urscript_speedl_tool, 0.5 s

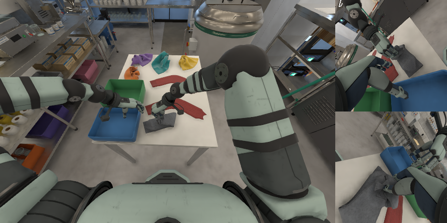R -47 534 322, 0 100 0, -98 0 -18, 1, tips 15 34 106, 17 49 107, 2 47 105, -11 40 102. L -172 481 308, -1 100 -1, -92 -1 -39, 78, tips 12 7 104, 17 -82 106, 3 -86 105, -11 -86 103. Base. Head 0 56. Camera 1411, 0 83 56, 100 0 0

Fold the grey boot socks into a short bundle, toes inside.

speedl(in_tool([0.002, 0.036, 0.060, 0.01, 0.01, -0.12]), a=5) # right
rq_move(255) # right
set_thumb([0.000, 0.000, 0.000]) # right
set_index([0.000, 0.000, 0.000]) # right
set_middle([0.000, 0.000, 0.000]) # right
set_ring([0.000, 0.000, 0.000]) # right
speedl(in_tool([0.000, 0.000, 0.000, 0.00, 0.00, 0.00]), a=5) # left
rq_move(8) # left
set_thumb([0.000, 0.000, 0.000]) # left
set_index([0.000, 0.000, 0.000]) # left
set_middle([0.000, 0.000, 0.000]) # left
set_ring([0.000, 0.000, 0.000]) # left
set_base([0.000, 0.000, 0.000])
set_head([0.00, 0.00])
